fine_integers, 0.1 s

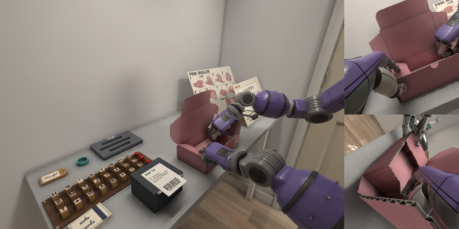R 522 -46 23, 42 1 -91, 2 100 2, 0, tips 17 36 106, 19 50 108, 7 46 62, -10 43 56. L 421 141 48, 43 -28 -86, -90 -1 -44, 10, tips 16 -48 121, 17 -101 125, 6 -44 74, -10 -40 66. Base. Camera 177 614 449, 62 -68 -39, -73 -68 1
52205,-4644,2336,311,27072,158,0,1695,3582,10631,1943,4956,10762,666,4590,6160,-984,4335,5611,42144,14064,4750,-20025,21216,-7739,1025,1624,-4753,12130,1703,-10126,12539,628,-4431,7377,-980,-3975,6619,0,0,0

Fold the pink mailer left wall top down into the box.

52219,-4737,1428,302,27206,104,0,2193,5965,9111,2455,2974,9026,651,4498,6351,-982,4339,5603,42320,14151,4134,-20179,21249,-7645,1589,1502,-4015,12177,1558,-10093,12553,640,-4365,7418,-982,-3974,6627,2,5,1
